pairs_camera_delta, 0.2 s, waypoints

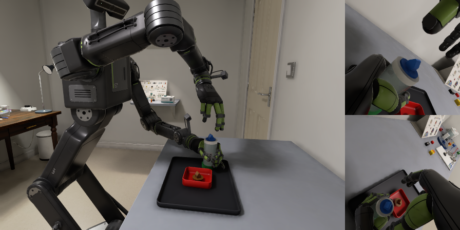R 138 27 687, -5 98 20, 29 21 -93, 95, tips 15 -8 124, 24 102 125, 6 103 125, -10 41 66, -21 39 59. L 143 150 670, -3 35 -94, -100 -1 3, 2, tips 12 -30 122, 17 -49 123, 4 -46 121, -13 -48 122, -28 -85 110. Base. Camera 345, 0 -98 -20

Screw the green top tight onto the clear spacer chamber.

R: position x=+1 y=-36 z=+5 rotation rx=+0.3 ry=-18.5 rz=-4.5 grip=-25 thumb thumb_x=+0 thumb_y=+13 thumb_z=+0 index index_x=+0 index_y=-13 index_z=+0 middle middle_x=+0 middle_y=-12 middle_z=+0 ring ring_x=+0 ring_y=+0 ring_z=+0 little little_x=+0 little_y=+0 little_z=+0 | L: position x=+0 y=+1 z=+0 rotation rx=+0.0 ry=-0.1 rz=+0.1 grip=-2 thumb thumb_x=+0 thumb_y=-9 thumb_z=-2 index index_x=+3 index_y=+13 index_z=-5 middle middle_x=+0 middle_y=+0 middle_z=+0 ring ring_x=+0 ring_y=+0 ring_z=+0 little little_x=+0 little_y=-1 little_z=+0 | base forward=+0 left=+0 turn_left=+0.0
